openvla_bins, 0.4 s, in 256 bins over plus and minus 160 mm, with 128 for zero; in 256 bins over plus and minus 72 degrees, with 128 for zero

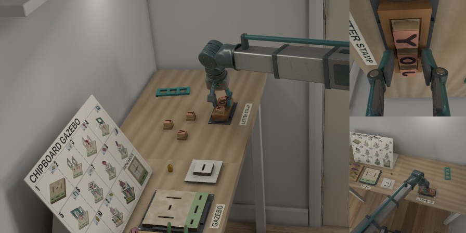R 163 -51 2015, 19 64 74, -96 -3 28, 38. Base. Camera 1805, -11 -87 -49

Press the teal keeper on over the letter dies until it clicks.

106 94 138 126 111 119 186 128 128 128
